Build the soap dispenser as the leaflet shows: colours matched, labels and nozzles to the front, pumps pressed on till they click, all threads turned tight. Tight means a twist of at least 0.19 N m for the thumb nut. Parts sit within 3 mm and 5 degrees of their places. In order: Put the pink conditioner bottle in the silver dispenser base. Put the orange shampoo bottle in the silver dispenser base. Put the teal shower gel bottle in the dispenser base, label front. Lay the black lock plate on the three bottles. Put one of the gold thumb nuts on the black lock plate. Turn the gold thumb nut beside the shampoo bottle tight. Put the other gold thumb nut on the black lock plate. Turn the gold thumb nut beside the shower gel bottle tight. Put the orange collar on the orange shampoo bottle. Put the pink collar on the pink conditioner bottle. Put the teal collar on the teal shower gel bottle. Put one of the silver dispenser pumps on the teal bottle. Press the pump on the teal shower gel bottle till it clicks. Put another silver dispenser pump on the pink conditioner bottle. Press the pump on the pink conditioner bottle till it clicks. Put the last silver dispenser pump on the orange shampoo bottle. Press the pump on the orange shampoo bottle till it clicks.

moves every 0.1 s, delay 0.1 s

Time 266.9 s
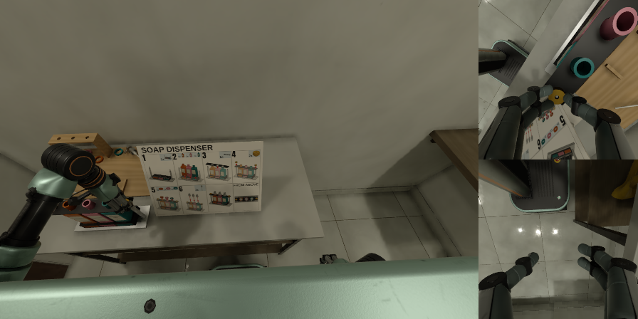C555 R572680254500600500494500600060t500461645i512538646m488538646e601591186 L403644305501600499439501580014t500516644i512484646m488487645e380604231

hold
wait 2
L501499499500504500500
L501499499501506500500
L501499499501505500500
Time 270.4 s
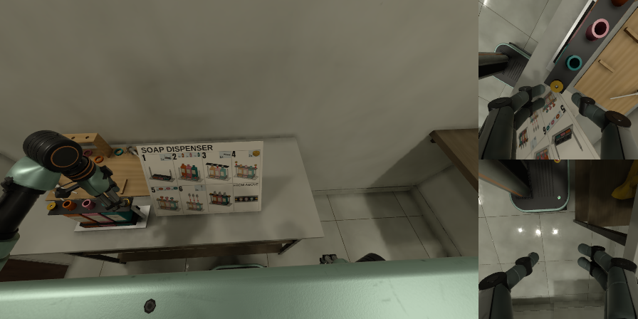C555 R572680254500600500494500600060t500461645i512538646m488538646e601591186 L402634306502600501441501581035t500527645i512474646m488474646e373596234

L486505520507471495500t500498500i500502500m500502500
L483507524509466493500t500490497i500508498m500507498
L483507525509465492500t500498500i500501500m500501500
L483506526509463491500t500491497i500507498m500508498
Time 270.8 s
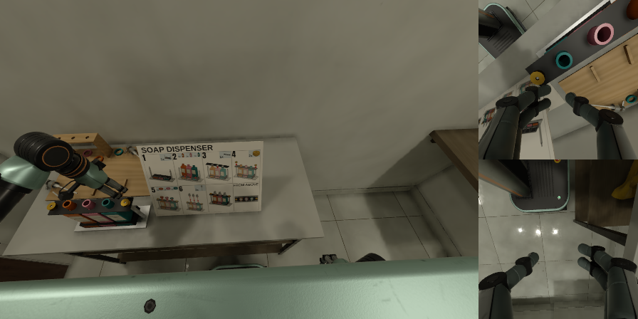C555 R572680254500600500494500600060t500461645i512538646m488538646e601591186 L396636314507599513414500551017t500517644i512483646m488483646e368589232

L483506527508463489500t500501502i500501501m500501501
L482507527508464488500t500496499i500504499m500503499
L483507526508465487500t500488496i500510497m500509497
L486507526507464485500t500499500i500501500m500501500
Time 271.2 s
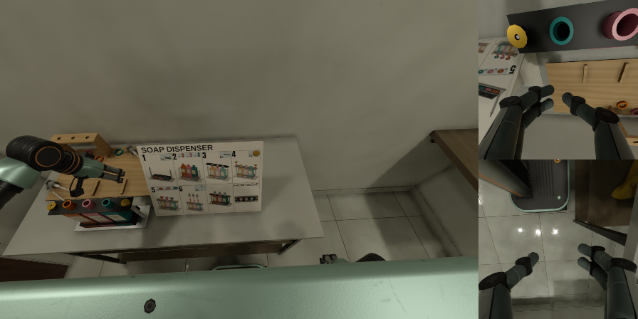C555 R572680254500600500494500600060t500461645i512538646m488538646e601591186 L389639326512595528401512502010t500514644i512486645m488486645e366585231

L491507526506465484500t500505503i500497502m500497502
L498507527506466482500t500509504
L504507527506467481500t500505502
L509507528505468480500
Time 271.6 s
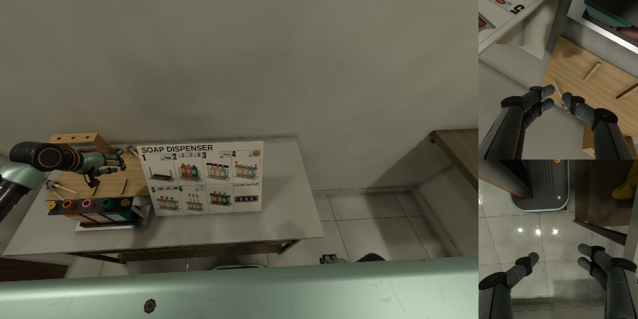C555 R572680254500600500494500600060t500461645i512538646m488538646e601591186 L386642337517589543417536458012t500515646i512486646m488486646e370590232

L513507528505468479500
L515507528505469478500
L515507528504469476500
L515507527503471475500
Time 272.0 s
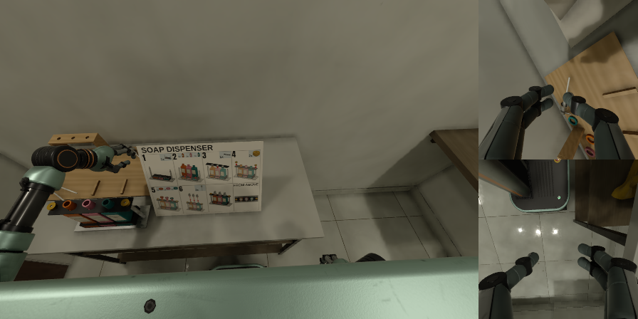C555 R572680254500600500494500600060t500461645i512538646m488538646e601591186 L391645349520580557458560432013t500516646i512485647m488485647e378602236

L515507527503472474500
L514507526504474474500
L513506524503476476500
L511505518502481481500
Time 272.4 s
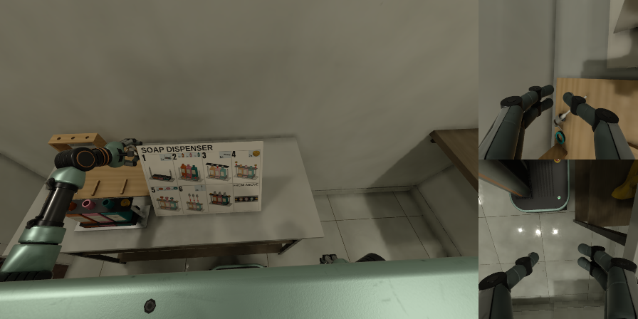C555 R572680254500600500494500600060t500461645i512538646m488538646e601591186 L397648361523569569510569428014t500516646i512485647m488485647e388611241

L507502512502488488500
L503501505501494494500
hold
hold
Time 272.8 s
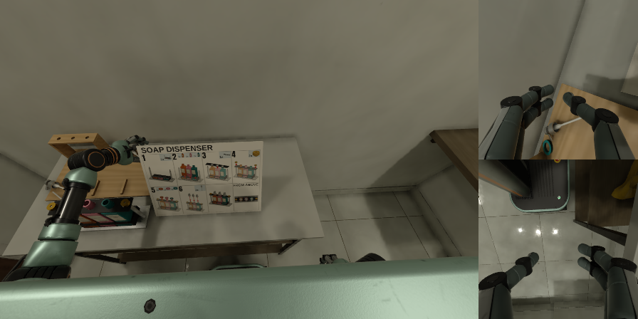C555 R572680254500600500494500600060t500461645i512538646m488538646e601591186 L399650365523564574532567432014t500516646i512485647m488485647e394614243

hold
hold
B500503500
B500511500
B500522500
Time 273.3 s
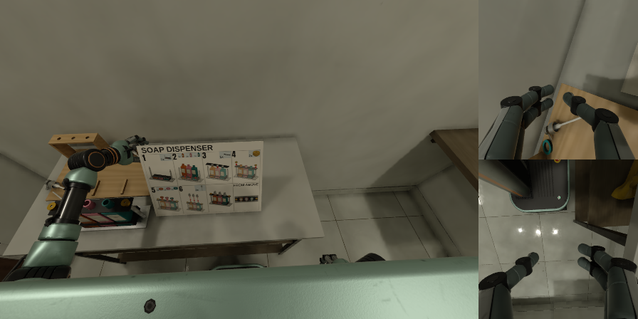C555 R572680254500600500494500600060t500461645i512538646m488538646e601591186 L399649365522564574531567432014t500516646i512485647m488485647e393614243

B500534500
B500546500
B500556499
B500562499
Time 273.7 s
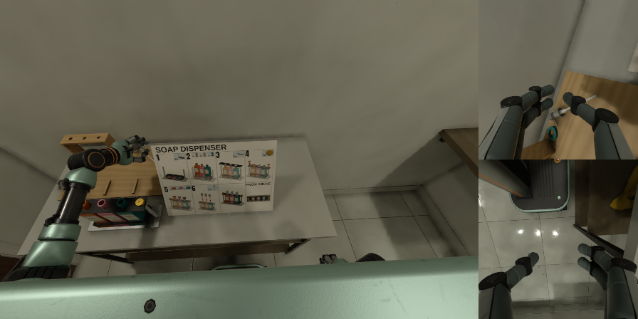C555 R571680254500600500494500600060t500461645i512538646m488538646e602591186 L398649365522564574531567432014t500516646i512485647m488485647e395614243

B500566500
B500569500
B501570499
B501567499
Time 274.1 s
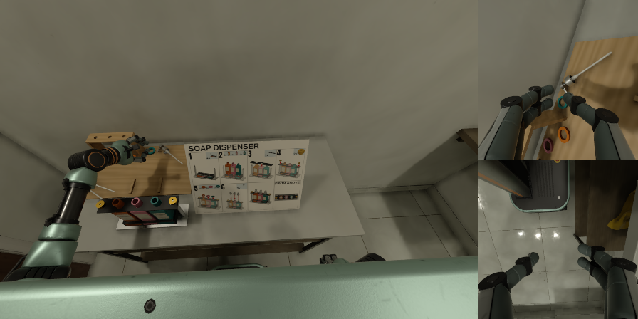C555 R572680254500600500494500600060t500461645i512538646m488538646e604591187 L399649365522564574531567432014t500516646i512485647m488485647e397614243

B500563500
B500557500
B500549500
B500538500
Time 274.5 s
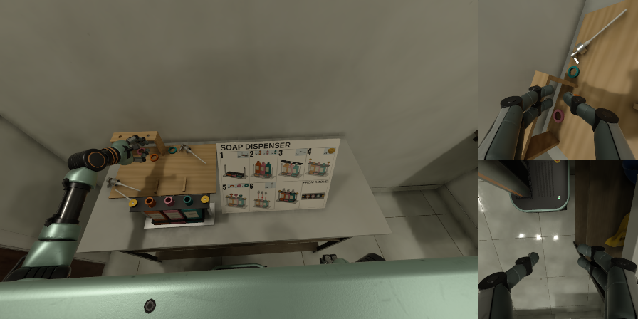C555 R573680254501600500494500600060t500461645i512538646m488538646e605591187 L399650365523564573531567432014t500516646i512485647m488485647e397614243

B500526500
B500514499
hold
hold
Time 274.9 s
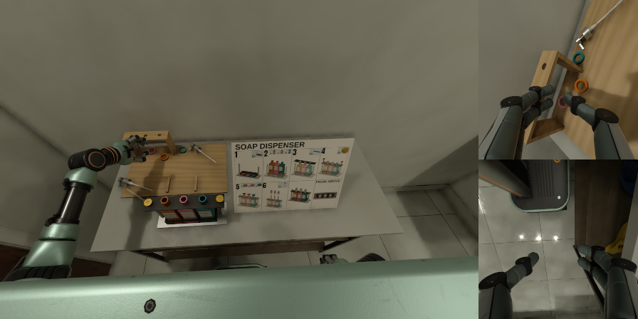C555 R573680254501600500494500600060t500461645i512538646m488538646e603591187 L400650365523564573531567432014t500516646i512485647m488485647e395615243

hold
hold
hold
L499507499
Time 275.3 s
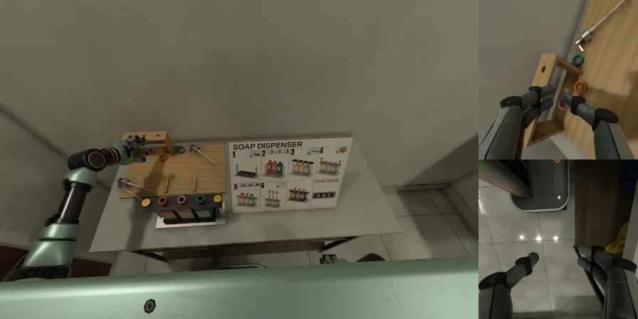C555 R572680254500600500494500600060t500461645i512538646m488538646e601591186 L399649365522564574531567432014t500516646i512485647m488485647e393614243

L501515498
L504529498
L505538499
L507538506
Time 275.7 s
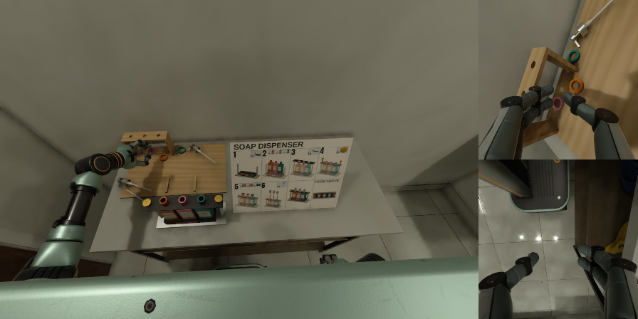C555 R572680254500600500494500600060t500461645i512538646m488538646e601591186 L400658365523564573531567432014t500516646i512485647m488485647e396616243

L506529513
L505519514
L504511510
L502503504
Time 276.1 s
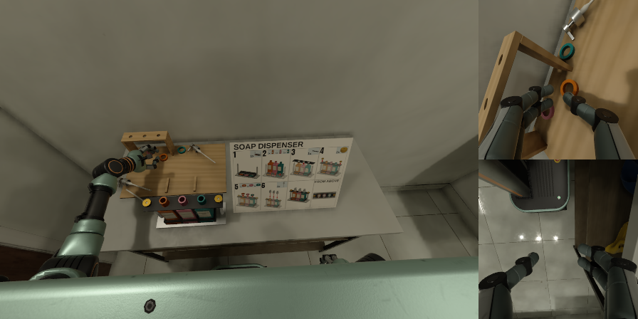C555 R572680254500600500494500600060t500461645i512538646m488538646e601591186 L402669369523564574531567432014t500516646i512485647m488485647e404619249

L501500501
hold
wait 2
L500500500
L501501501
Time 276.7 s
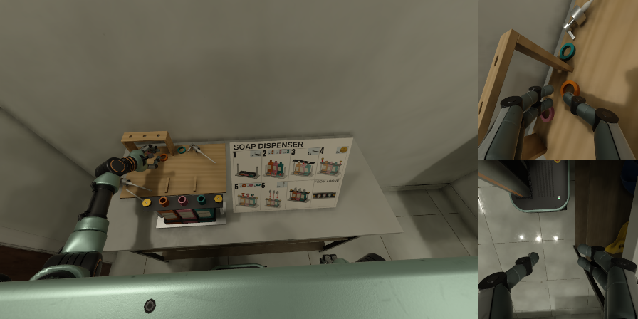C555 R572680254500600500494500600060t500461645i512538646m488538646e601591186 L402670370523564574531567432014t500516646i512485647m488485647e405619251

L501502503
L502503503
L501503503
L501503503
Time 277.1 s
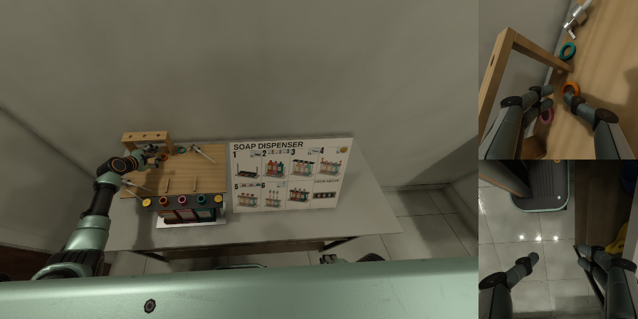C555 R572680254500600500494500600060t500461645i512538646m488538646e601591186 L403671372523564574531567432014t500516646i512485647m488485647e406619252

L501502504
L502503504
L502503503
L502502503
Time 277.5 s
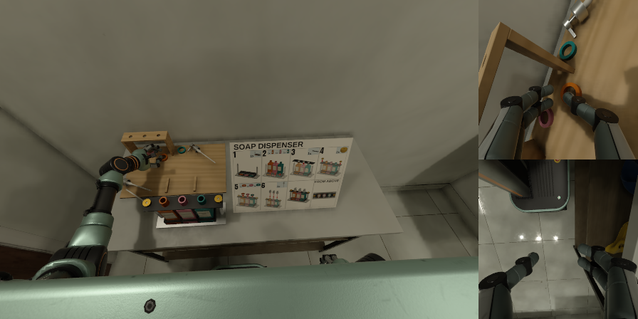C555 R572680254500600500494500600060t500461645i512538646m488538646e601591186 L403673373523564573531567432014t500516646i512485647m488485647e407619255

L501502503
L501502503
L501504502
L501504501
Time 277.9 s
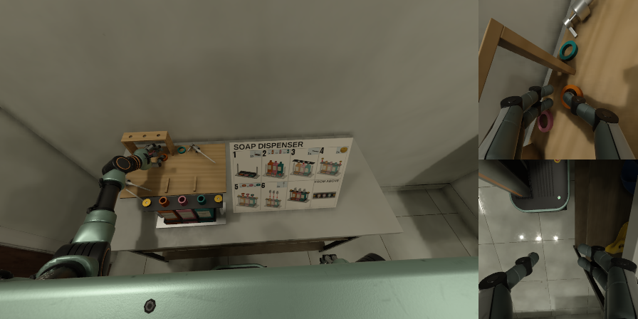C555 R572680254500600500494500600060t500461645i512538646m488538646e601591186 L404674375523564574531567432014t500516646i512485647m488485647e408619257

L500504500
L500499499
hold
Lt500503501
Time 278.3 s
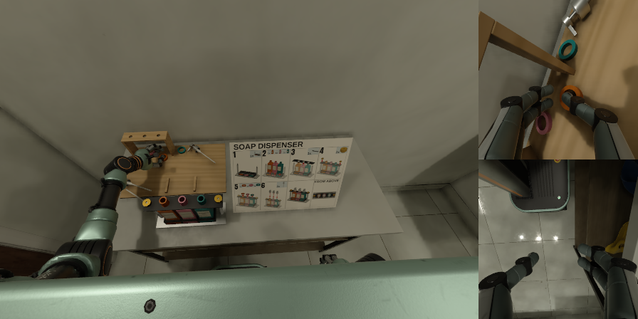C555 R572680254500600500494500600060t500461645i512538646m488538646e601591186 L404675376523564573531567432012t500514645i512485647m488485647e409619258

Lt500501500
hold
Lt500501500
hold
hold
L500498499
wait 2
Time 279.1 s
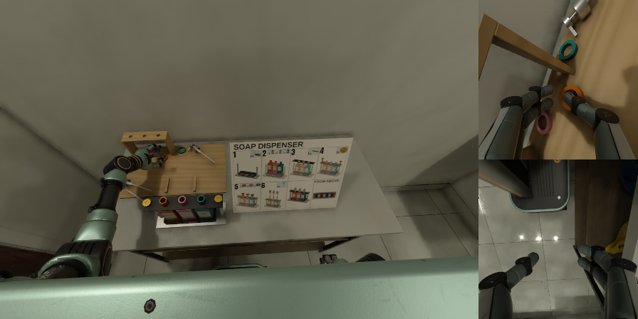C555 R572680254500600500494500600060t500461645i512538646m488538646e601591186 L404675375522564573531567432014t500516645i512485647m488485647e409619257

L501499497
L501499493
L501499487
L500499482
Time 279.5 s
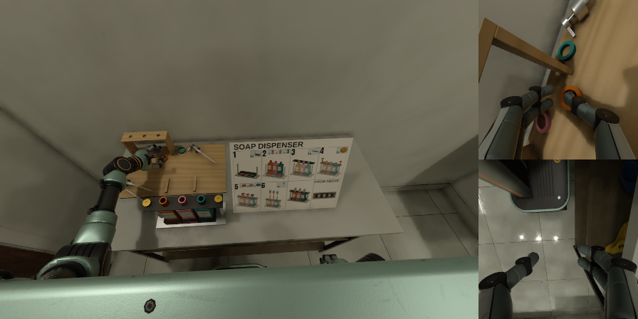C555 R572680254500600500494500600060t500461645i512538646m488538646e601591186 L404675374522564573531567432014t500516645i512485647m488485647e409619256

L500499479
L501499479
L501499479
L501500479
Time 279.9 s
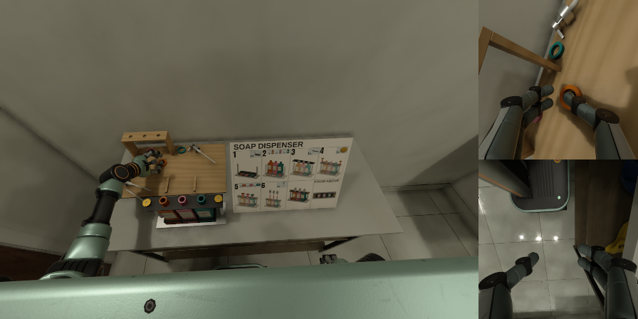C555 R572680254500600500494500600060t500461645i512538646m488538646e601591186 L405675366522564573531567432014t500516645i512485647m488485647e407621248

L501500482
L501499486
L500499491
hold
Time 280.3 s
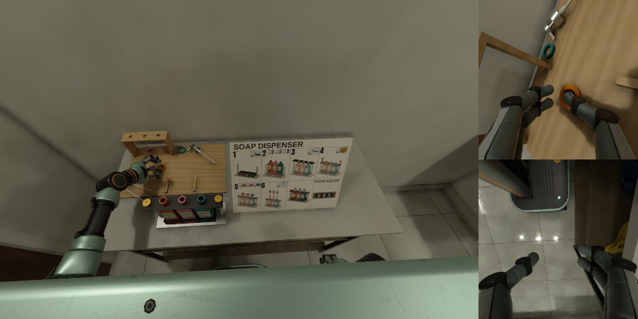C555 R572680254500600500494500600060t500461645i512538646m488538646e601591187 L405675359522564573531567432014t500516645i512485647m488485647e404621240

L500496499
L500490500
L500483500
L500479499
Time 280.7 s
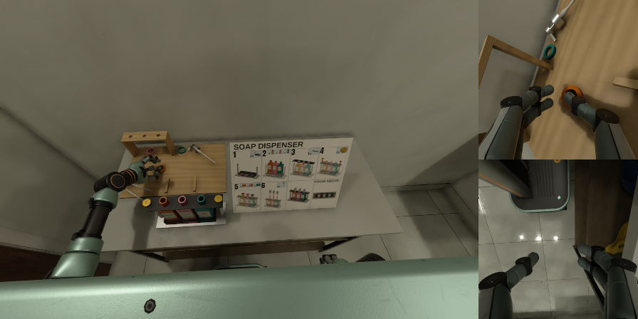C555 R572680254500600500494500600060t500461645i512538646m488538646e601591186 L405672359522564574531567432014t500516645i512485647m488485647e404621238

L500482499
L500490499
hold
hold
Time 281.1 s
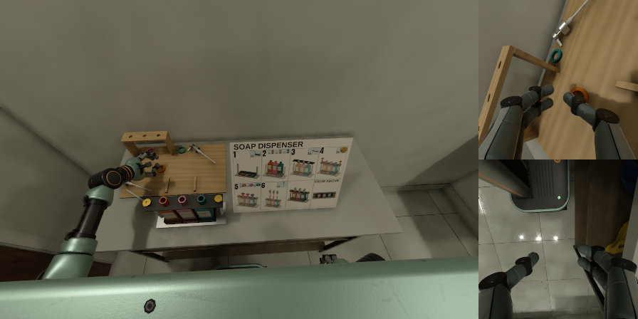C555 R572680254500600500494500600060t500461645i512538646m488538646e601591186 L405667359522564573531567432014t500516645i512485647m488485647e401620237

hold
L501490490
L501482482
L501484484
hold
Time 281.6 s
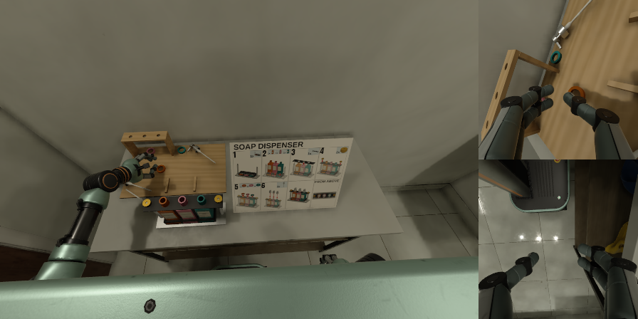C555 R572680254500600500494500600060t500461645i512538646m488538646e601591186 L405663354522564573531567432014t500516645i512485647m488485647e398618233

L500498499
L500499501500500499500
hold
hold
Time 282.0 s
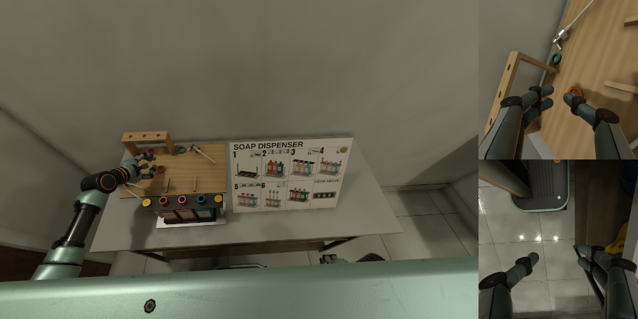C555 R572680254500600500494500600060t500461645i512538646m488538646e601591186 L405662354523564573532566432014t500516645i512485647m488485647e397617232

Li500499500
Lt500508503i500491502m500491502
Lt500523505i500473505m500473505
Lt500547503i500456503m500458503
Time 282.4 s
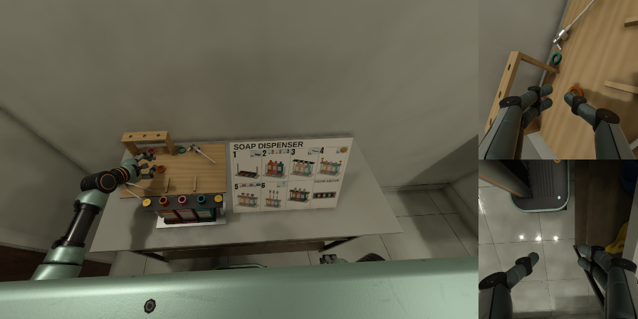C555 R572680254500600500494500600060t500461645i512538646m488538646e601591187 L405662354523564574532566432022t500520647i512481648m488481648e397617232

Lt500550498i500455499m500451498
Lt500537495i500467496m500464495
Li500479495m500479495
Lt500507497
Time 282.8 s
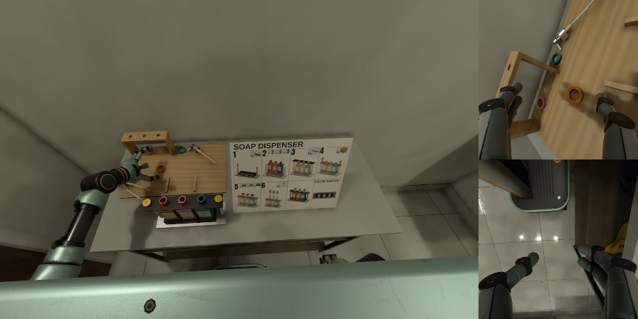C555 R572680254500600500494500600060t500461645i512538646m488538646e601591186 L405662354523564574532566432122t500571647i512434649m488431648e397617232

Lt500503499
L500499499t500497500i500503500m500504500
L500496499t500488500i500511500m500512500
L500492499i500511500m500512500
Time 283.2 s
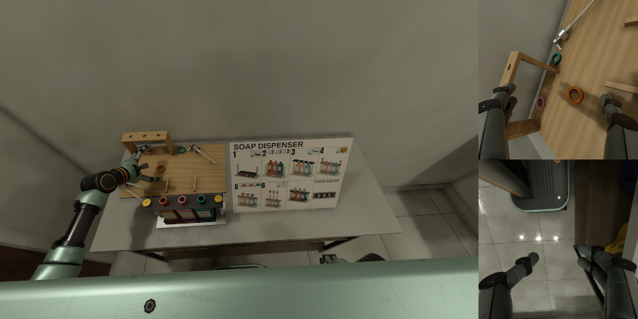C555 R572680254500600500494500600060t500461645i512538646m488538646e601591186 L405662354523564574532566432126t500573646i512429647m488429647e397617232

L500486499t500490499i500510499m500511499
L500481500t500493499i500510499m500511499
L501477500t500494500i500511500m500511500
L501477500t500494500i500512500m500512500
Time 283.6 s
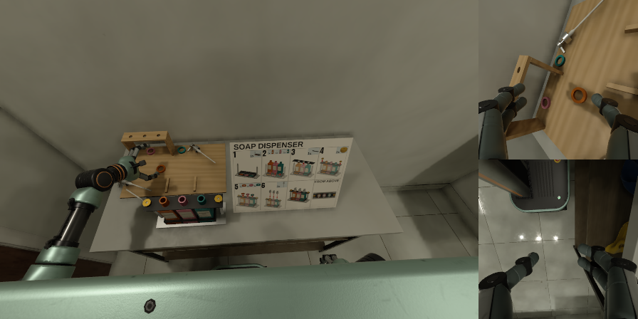C555 R572680254500600500494500600060t500461645i512538646m488538646e601591186 L405656354523564574532566432098t500560645i512443647m488445646e394616231

L500482499t500494500i500512499m500513496
L500489499t500492500i500512495m500512492
L500494500t500492500i500512489m500513485
Lt500491499i500513486m500511488
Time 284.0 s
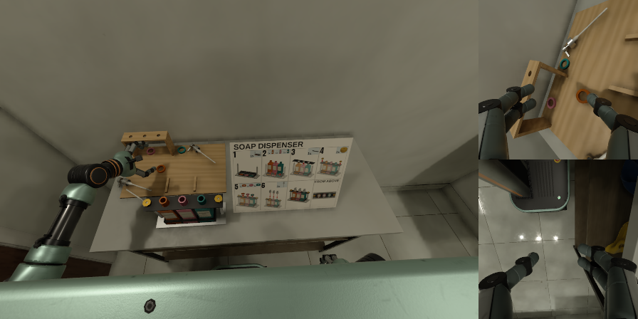C555 R572680254500600500494500600060t500461645i512538646m488538646e601591186 L405650354523564573532566432075t500552646i512458644m488461641e391613231

Lt500491495m500504493
Lt500491492i500503494m500503497
Lt500490489i500502498
Lt500489491i500499500m500500499
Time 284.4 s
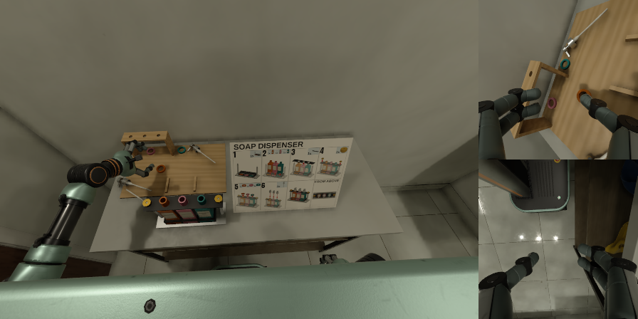C555 R572680254500600500494500600060t500461645i512538646m488538646e601591186 L405649354523564573532566432054t500540640i512469631m488469631e391613231

Lt500492498i500504498m500504498
Lt500503502i500501500m500501500
Lt500501497i500501499
L500500499t500499494i500499500m500499501
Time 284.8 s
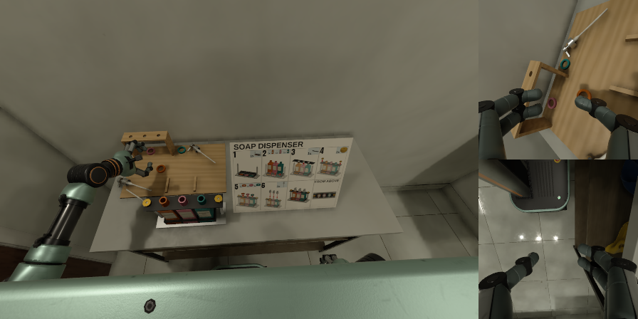C555 R572680254500600500494500600060t500461645i512538646m488538646e601591186 L405649354523564574532566432046t500534636i512471631m488471630e391613231

L497502498497500501500t500496496i500503499m500503499
L493505496493500503500t500500499i500499500m500499500
L490510496485501506500t500498499i500502499m500502499
L489517495477501509500t500499499i500498501m500498501
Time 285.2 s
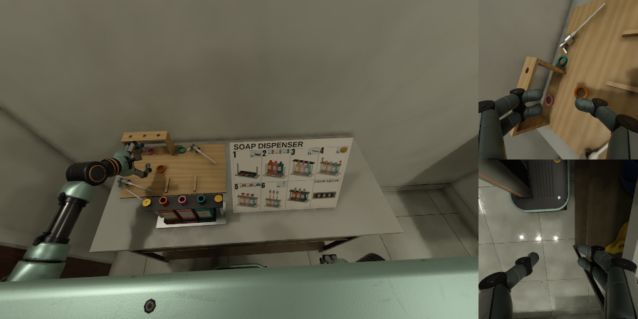C555 R572680254500600500494500600060t500461645i512538646m488538646e601591187 L403651353521569569530563428044t500532631i512471630m488471630e390613233

L499524495472502511500t500499499
L511528495470502512500
L516525504469502512500
L513518514469502511500
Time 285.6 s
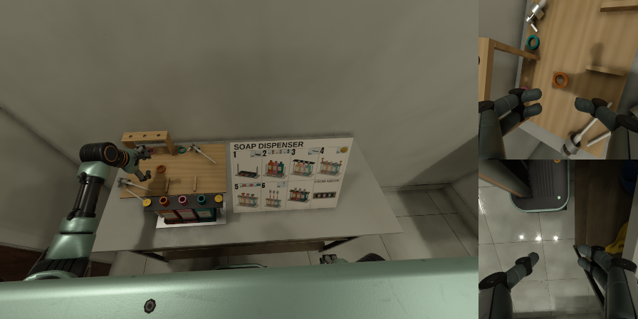C555 R572680254500600500494500600060t500461645i512538646m488538646e601591186 L404662350511592536521534408044t500531630i512470631m488470631e401618248

L510515520474502509500
L506515520480501507500
L502514512489501505500
L500510505
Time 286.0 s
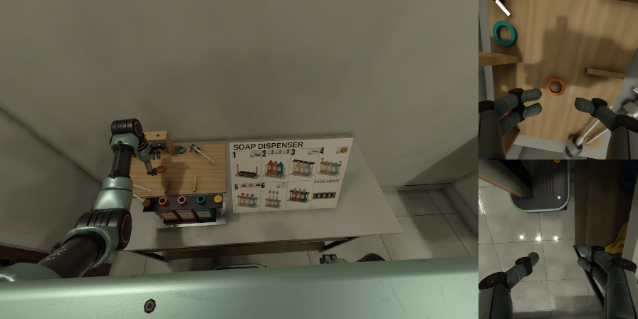C555 R572680253500600500494500600060t500461645i512538646m488538646e601591186 L406669357501600504517503401044t500531630i512470631m488470631e417613274

L500505499
L500501499
L500500499500500500500
hold
